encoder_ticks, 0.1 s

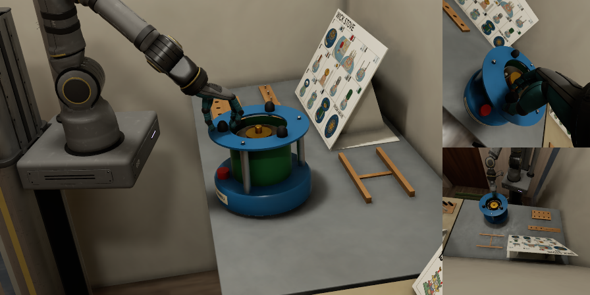R joints -10 -8 -33 136 44 30 -78, 398 -56 193, 0 1 -100, 94 34 0, 34, tips 13 15 105, 20 61 106, 5 61 106. Torso joints 566. Base. Camera 609 -1187 734, -17 87 -46, 99 14 -10
1930,1957,1676,3595,2549,2388,1164,34,13,15,105,20,61,106,5,61,106,566,0,0,2048

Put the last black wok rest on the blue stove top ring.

1948,1925,1702,3580,2478,2411,1241,45,13,7,105,20,70,106,5,70,106,566,0,0,2048
